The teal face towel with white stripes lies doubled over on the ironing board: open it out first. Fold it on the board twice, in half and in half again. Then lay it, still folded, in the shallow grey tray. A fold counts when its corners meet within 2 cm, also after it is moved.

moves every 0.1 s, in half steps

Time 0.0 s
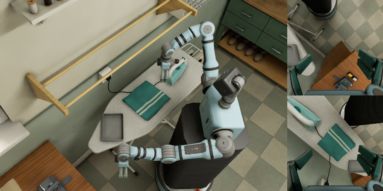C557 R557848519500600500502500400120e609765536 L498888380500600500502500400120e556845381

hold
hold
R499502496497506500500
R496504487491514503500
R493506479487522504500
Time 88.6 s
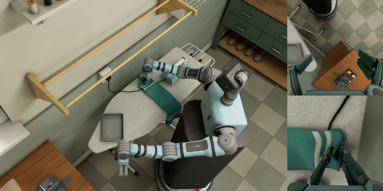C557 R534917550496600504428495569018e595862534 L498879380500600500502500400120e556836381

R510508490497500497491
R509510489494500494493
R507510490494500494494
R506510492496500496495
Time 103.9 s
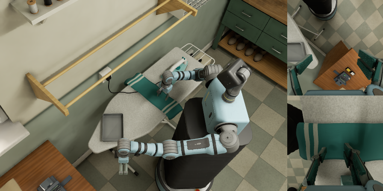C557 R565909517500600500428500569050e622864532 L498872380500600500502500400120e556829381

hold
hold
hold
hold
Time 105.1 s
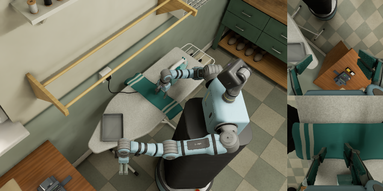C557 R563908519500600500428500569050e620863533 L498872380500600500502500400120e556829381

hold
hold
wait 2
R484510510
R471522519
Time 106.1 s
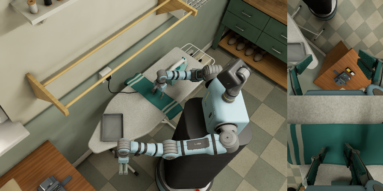C557 R558915522501600500428501569050e617865530 L498872380500600500502500400120e556829381

R501518499
R503510497
R514506486
R528506474
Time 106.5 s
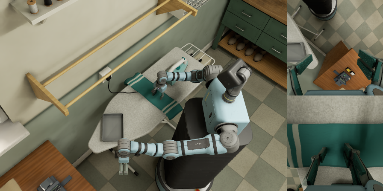C557 R559917521500600500428499569050e618866529 L498872380500600500502500400120e556829381

R538504467
R541504464
R542504463
R542504463
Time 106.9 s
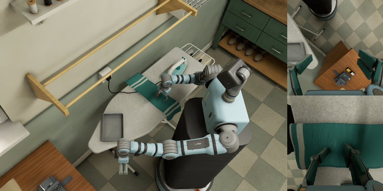C557 R566917515499600501428498569048e625868526 L498872380500600500502500400120e556829381

R541504464
R539504466
R539504466
R538500467
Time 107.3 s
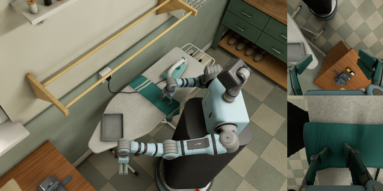C557 R573918508499600501428498569048e632871521 L498872380500600500502500400120e556829381

R520478484501500504500
R497456508504500510500
R471450533503500509500
R453456553500500500504
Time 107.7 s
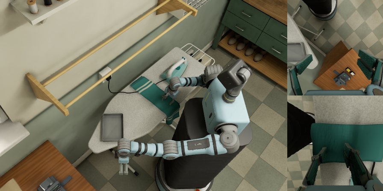C557 R573910509493600503428493569050e632868525 L498872380500600500502500400120e556829381

R439466564497500491500
R432468570493500487503
R427470575495500491500
R429474576
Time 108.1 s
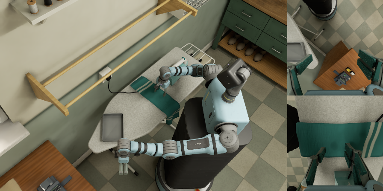C557 R560904523501600499428501569056e616859538 L498872380500600500502500400120e556829381

R433482575
R433488578503500503504
R432494579
R427498580
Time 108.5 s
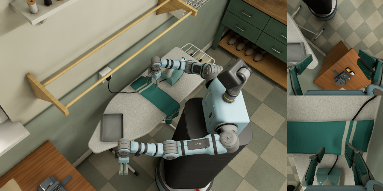C557 R546901539501600498428502569060e604854540 L498872380500600500502500400120e556829381

R427500580
R433500575
R456500547
R485500517506500503503
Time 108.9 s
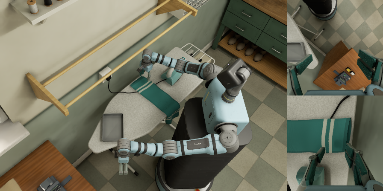C557 R533901553501600498428502569060e590850537 L498872380500600500502500400120e556829381

hold
hold
hold
hold
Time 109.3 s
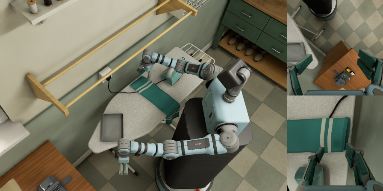C557 R533901554500600500428500569063e590850537 L498872380500600500502500400120e556829381

hold
R499500499
hold
hold
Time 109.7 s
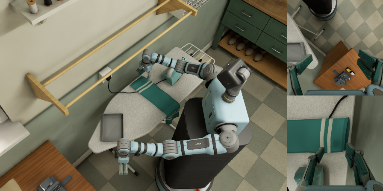C557 R533901553500600500428500569063e590850536 L498872380500600500502500400120e556829381

hold
R499498499 L500502500
R499498499e497504500 L500508500e500506500
Re498510504 L500516500e500516500
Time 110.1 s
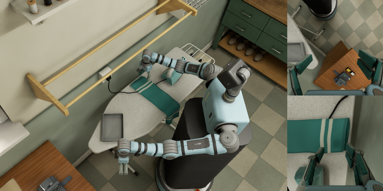C557 R533901553500600500428500569063e590850536 L498873380500600500502500400120e556829381

Re498518507 L500524500e500526500
Re497524508 L500530500e500532500
Re496526510 L500534500e500538500
Re496526510 L500536500e500540500
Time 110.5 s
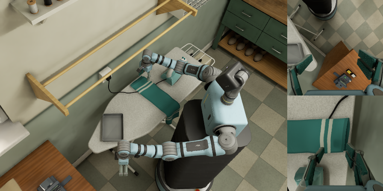C557 R533901553500600500428500569063e590855538 L498879380500600500502500400120e556835381

Re494526508 L500536500e500540500
Re493524507 L500534500e500536500
Re493522507 L501534499e500534500
Re494516506 L500526500e500528500
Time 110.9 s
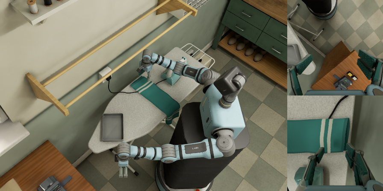C557 R533901553500600500428500569063e589860540 L498887380500600500502500400120e556843381

L500518500e500518500
R500502500 L500510500
hold
L501500499
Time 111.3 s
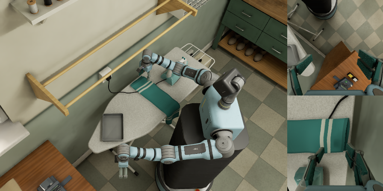C557 R533901553500600500428500569063e589862540 L498889380500600500502500400120e556846381

R503500500
hold
R500500500500500500503
R489512503497500497500
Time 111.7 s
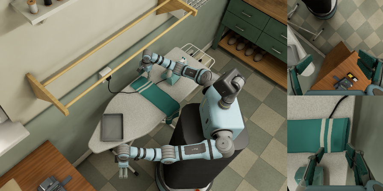C557 R533901553500600500428500569063e589861540 L498889380500600500502500400120e556846381

R473528509494500494506
R464538512492500491500
R463542510493498493500
R473542506497498494500
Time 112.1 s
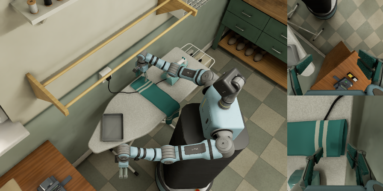C557 R528907555505600494428508569070e578858534 L498889380500600500502500400120e556846381

R486544502
R496540501
R499532501
R499526501
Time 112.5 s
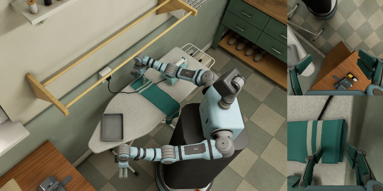C557 R525916556508600494428510568070e574856531 L498889380500600500502500400120e556846381

R499518501501500501490
R500510500
R503502497499500499483
R504500496497500497500
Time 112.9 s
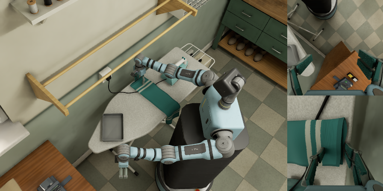C557 R526918555508599493428510568053e574856531 L498889380500600500502500400120e556846381

R501502499496500496497
R501502501501502501500
R504498499512502513500
R507494496522500523497
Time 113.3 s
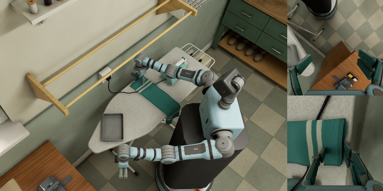C557 R526918555505600496428507569050e577860531 L498890380500600500502500400120e556846381

R512490492526498528500
R512488489525498529494
R512488489522500526500
R510488490518500522493
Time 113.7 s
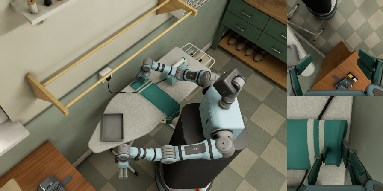C557 R528915553486598515429480567041e594870536 L498889380500600500502500400120e556846381

R509486492514500514500
R506488492508500509500
R504494496
hold
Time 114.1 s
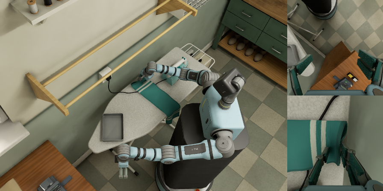C557 R529913552478595522431469566034e600872538 L498889380500600500502500400120e556846381

hold
R500500500
hold
hold
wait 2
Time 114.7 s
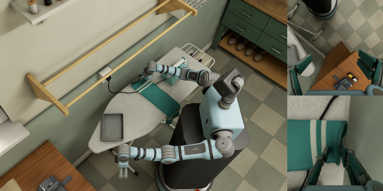C557 R529913552478595521431470566034e600871538 L498889380500600500502500400120e556846381

R504498499492498494493
R507496496483498485486
R507500493482500481500
R504508493483500483489
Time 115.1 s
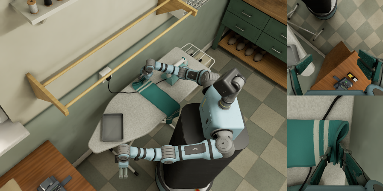C557 R530913551486598513429481567021e597870538 L498889380500600500502500400120e556846381

R503514494486500486500
R503514497489500488493
R503512497492500491493
R503510497493500493495
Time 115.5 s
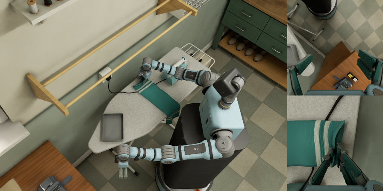C557 R530915551494600504427493568008e592868536 L498889380500600500502500400120e556846381

hold
hold
hold
R506510497
hold
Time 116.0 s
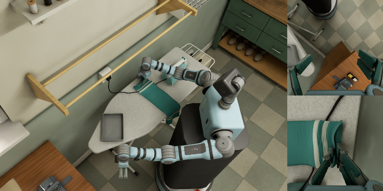C557 R530915551495600503427494569006e591868536 L498889380500600500502500400120e556846381

hold
R506506497499500496500 L500494500
R506492497e497486497 L500482500e500484500
R504474499e500468497 L500464500e500466500
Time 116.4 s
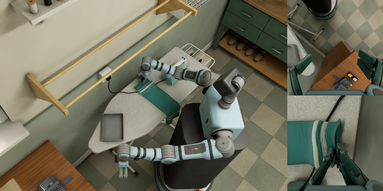C557 R531914551497600503427496569005e590867536 L498887380500600500502500400120e556845381

R503454500e500454500 L500450500e500450500
R501444499500500500490e501452501 L501444501e499448501
R501448499e501454501 L503450500e500452500
R500456500e501456501 L501456499e500456500
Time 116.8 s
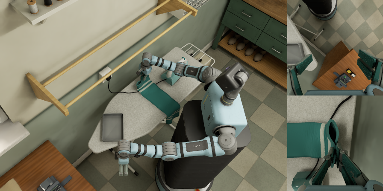C557 R531903550497600502427497569005e590858536 L498876380500600500502500400120e556835381

R500464500e501460499 L500466500e501460499
R500478500501500501500e503468497 L500478500e503468500
L500492500
R500500500
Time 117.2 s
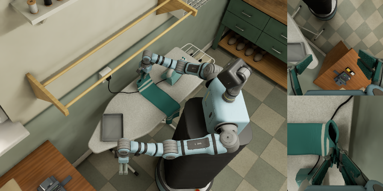C557 R531899551497600502427496569005e590851535 L498872380500600500502500400120e556828381

hold
hold
hold
hold
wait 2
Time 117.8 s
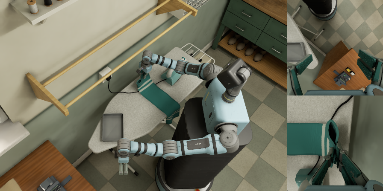C557 R531899551497600503427496569005e590851535 L498872380500600500502500400120e556829381

R486474514501500501500
R471450525503500503500
R464436532504500504500 L500500500
R464438532
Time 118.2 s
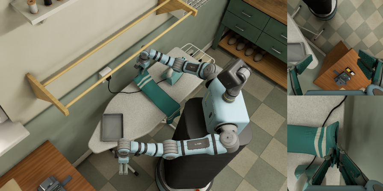C557 R525890555496600504427494568005e585846536 L498872380500600500502500400120e556829381

R464438532506502506500
R462438530508502506500
R462436530511500509500
R464436529514500514500
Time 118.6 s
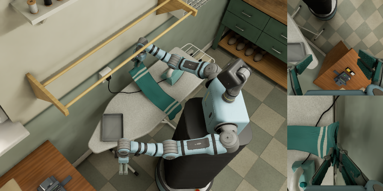C557 R518877562491599508428488568005e577838535 L498872380500600500502500400120e556829381

R465438530517500517500
R467438529515500516500
R467436529515500516500
R470442526515500516500
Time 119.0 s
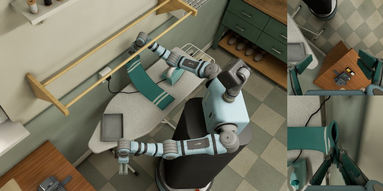C557 R512865567482597517430475567005e574832535 L498872380500600500502500400120e556829381

R480464516
hold
R499498501
R500500500501500501500
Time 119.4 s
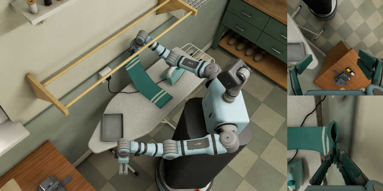C557 R509861569478595521431470566005e572830535 L498872380500600500502500400120e556829381

hold
hold
hold
hold
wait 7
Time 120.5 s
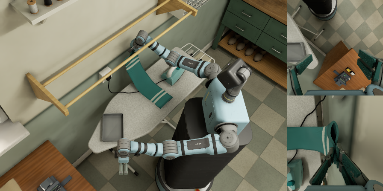C557 R509861569477595521431469566005e572831535 L498872380500600500502500400120e556829381

R504500496
R523508481500500500500
R545518463
R558524451501500501500
